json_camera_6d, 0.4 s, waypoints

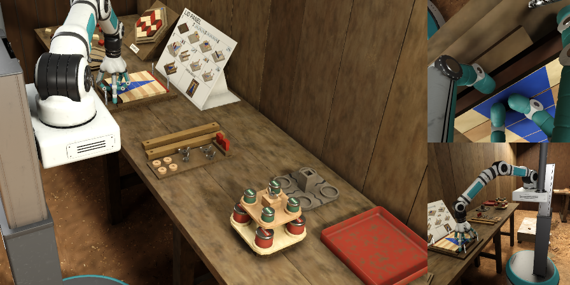R -405 -214 2044, -10 84 53, 86 -20 47, 23, tips 0 -20 132, 95 -31 142, 12 15 132, -12 15 132, -97 -32 141. Base. Camera 1827, 5 -83 -56
{"arm": {"position": [-0.405, -0.214, 2.044], "rotation": [-0.502, -0.505, 0.702, 0.859, -0.199, 0.471], "gripper": 0.023, "thumb": [0.000, -0.020, 0.132], "index": [0.095, -0.031, 0.142], "middle": [0.012, 0.015, 0.132], "ring": [-0.012, 0.015, 0.132], "little": [-0.097, -0.032, 0.141]}, "base": [0.000, 0.000, 0.000]}

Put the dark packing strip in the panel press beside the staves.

{"arm": {"position": [-0.402, -0.212, 2.037], "rotation": [-0.502, -0.436, 0.747, 0.865, -0.254, 0.433], "gripper": 0.024, "thumb": [0.000, -0.020, 0.132], "index": [0.112, -0.036, 0.130], "middle": [0.012, 0.016, 0.133], "ring": [-0.012, 0.016, 0.133], "little": [-0.111, -0.036, 0.130]}, "base": [0.000, 0.000, 0.000]}
